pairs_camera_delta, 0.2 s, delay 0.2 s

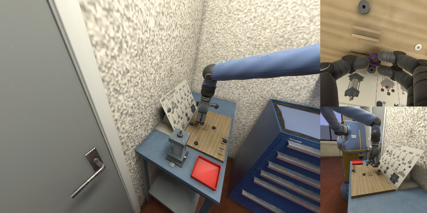R 284 103 817, 1 82 57, -41 52 -75, 14, tips 0 -19 158, 15 17 160, -15 18 160. Base. Camera 619, 0 -83 -56

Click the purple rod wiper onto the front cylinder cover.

position x=-53 y=-16 z=-88 rotation rx=-0.5 ry=+2.3 rz=+1.6 grip=-14 thumb thumb_x=+0 thumb_y=+7 thumb_z=-4 index index_x=+0 index_y=-6 index_z=-3 middle middle_x=+0 middle_y=-5 middle_z=-2 | base forward=+0 left=+0 turn_left=+0.0
